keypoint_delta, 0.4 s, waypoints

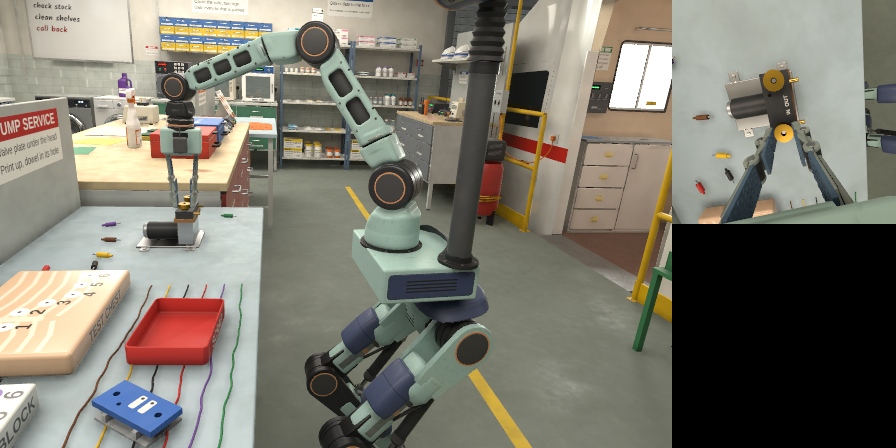R -380 325 1171, -1 100 1, 98 1 22, 28. Base. Camera 455, 1 31 95, 100 -5 0

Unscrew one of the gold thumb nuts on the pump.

R500500501514500461489500536 B500500500
